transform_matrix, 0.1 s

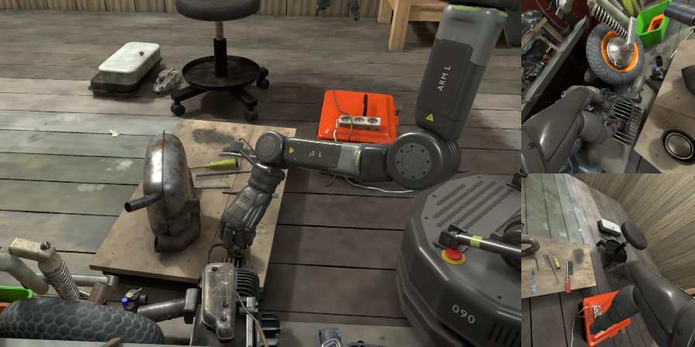R 604 5 603, 0 0 -100, 100 0 0, 96, tips 15 -12 123, 21 106 124, 4 106 125, -13 107 122, -28 104 102. L 406 498 245, 1 -1 -100, 11 -99 1, 13, tips 15 -32 124, 24 -60 125, 6 -60 125, -10 -40 63, -22 -39 56. Camera -199 960 965, 62 -53 -58, -65 -76 0
right matrix: 0.000 1.000 -0.002 0.604 1.000 0.000 -0.002 0.005 -0.002 -0.002 -1.000 0.603; gripper: 0.096; thumb: 0.015 -0.012 0.123; index: 0.021 0.106 0.124; middle: 0.004 0.106 0.125; ring: -0.013 0.107 0.122; little: -0.028 0.104 0.102
left matrix: 0.994 0.113 0.007 0.406 0.113 -0.994 -0.007 0.498 0.006 0.008 -1.000 0.245; gripper: 0.013; thumb: 0.015 -0.032 0.124; index: 0.024 -0.060 0.125; middle: 0.006 -0.060 0.125; ring: -0.010 -0.040 0.063; little: -0.022 -0.039 0.056

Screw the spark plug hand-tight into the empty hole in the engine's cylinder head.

right matrix: 0.000 1.000 -0.002 0.604 1.000 0.000 -0.002 0.005 -0.002 -0.002 -1.000 0.602
left matrix: 0.809 0.587 0.001 0.409 0.587 -0.809 0.000 0.497 0.001 0.000 -1.000 0.246; gripper: 0.012; thumb: 0.016 -0.033 0.124; index: 0.023 -0.060 0.125; ring: -0.010 -0.040 0.065; little: -0.022 -0.039 0.058
